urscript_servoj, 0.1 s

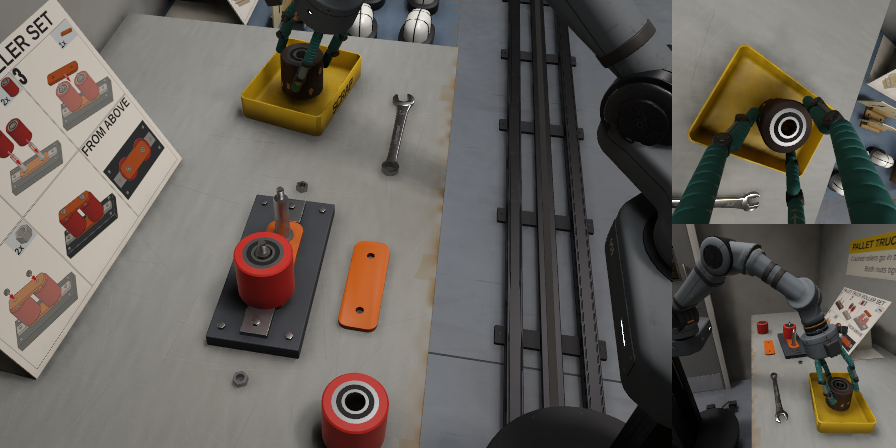R joints 60 -34 45 77 -16 39 83, 634 -405 64, 34 -23 -91, 83 -39 40, 78. Torso joints 723. Base. Camera 408 599 757, 11 -67 -73, -99 -17 1
servoj([1.0525, -0.5857, 0.7853, 1.3499, -0.2745, 0.6862, 1.4542])
rq_move(100)
set_torso([0.723])
set_base([0.000, 0.000, 0.0000])

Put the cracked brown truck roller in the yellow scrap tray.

servoj([1.0554, -0.5886, 0.7983, 1.3622, -0.2708, 0.6561, 1.4669])
rq_move(60)
